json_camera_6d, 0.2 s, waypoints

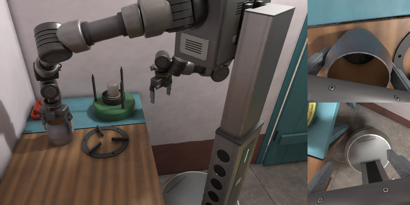R 37 -30 1269, -2 84 54, 71 -37 60, 110. L -426 117 1086, -2 84 54, 99 11 -12, 110. Base. Camera 756, 2 -84 -54
{"right": {"position": [0.037, -0.030, 1.269], "rotation": [-0.707, -0.394, 0.587, 0.707, -0.372, 0.602], "gripper": 0.110}, "left": {"position": [-0.426, 0.117, 1.086], "rotation": [0.161, -0.530, 0.833, 0.987, 0.105, -0.124], "gripper": 0.110}, "base": [0.000, 0.000, 0.000]}

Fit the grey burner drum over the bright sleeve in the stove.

{"right": {"position": [0.036, -0.030, 1.269], "rotation": [-0.707, -0.394, 0.587, 0.707, -0.372, 0.602], "gripper": 0.110}, "left": {"position": [-0.426, 0.117, 1.086], "rotation": [0.161, -0.530, 0.833, 0.987, 0.106, -0.123], "gripper": 0.070}, "base": [0.000, 0.000, 0.000]}
